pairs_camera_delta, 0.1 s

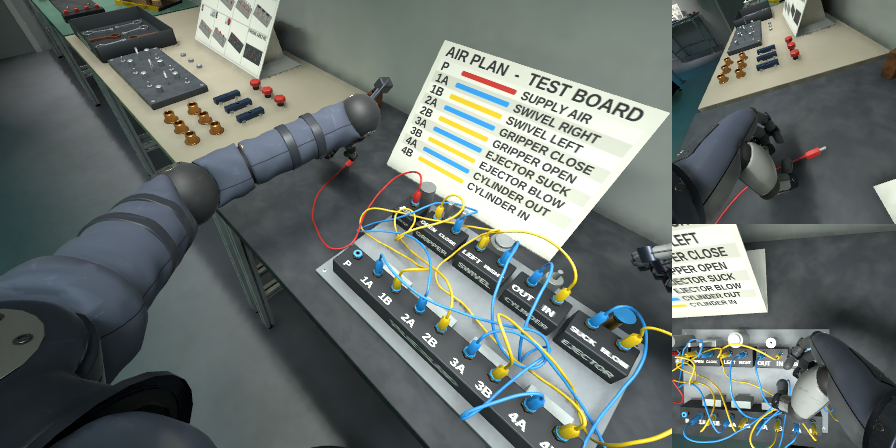R 370 50 415, -76 29 58, 65 27 72, 7, tips 17 32 107, 18 63 107, 7 44 74, -10 40 66, -22 39 60. L 11 -167 785, 22 41 89, 78 47 -41, 13, tips 17 -27 107, 17 -67 108, 6 -43 74, -10 -40 66, -21 -39 60. Base. Head 26 49. Camera 528, 0 -66 -75

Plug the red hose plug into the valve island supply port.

R: position x=+0 y=+0 z=+0 thumb thumb_x=+0 thumb_y=+0 thumb_z=+0 index index_x=+0 index_y=+0 index_z=+0 middle middle_x=+0 middle_y=+0 middle_z=+0 ring ring_x=+0 ring_y=+0 ring_z=+0 little little_x=+0 little_y=+0 little_z=+0 | L: position x=-2 y=+5 z=+9 rotation rx=+1.1 ry=-1.1 rz=-2.3 thumb thumb_x=+0 thumb_y=+1 thumb_z=+0 index index_x=+0 index_y=+0 index_z=+0 middle middle_x=+0 middle_y=+0 middle_z=+0 ring ring_x=+0 ring_y=+0 ring_z=-1 little little_x=+0 little_y=+0 little_z=+0 | base forward=+0 left=+0 turn_left=+0.0
